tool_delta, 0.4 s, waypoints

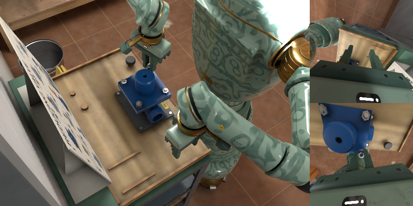R 17 752 611, 0 100 1, -77 0 63, 16. L 110 737 334, 1 100 -1, -78 0 -62, 50. Base. Camera 898, 4 84 53, 100 -4 0

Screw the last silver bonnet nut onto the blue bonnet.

R500500514500500514484 L500500501500499500500 B500500500
